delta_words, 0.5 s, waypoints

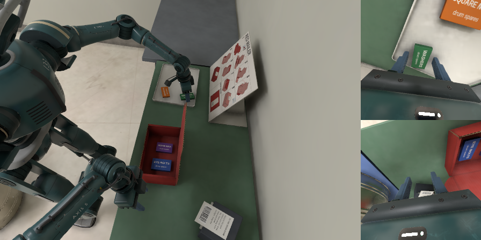R -62 721 229, 34 94 -4, 8 1 100, 50. L 102 845 812, 20 98 4, -20 0 98, 61. Base. Camera 867, 7 79 61, 100 -8 0

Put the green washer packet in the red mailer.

R right 0 L right 0 close 30 B500500500
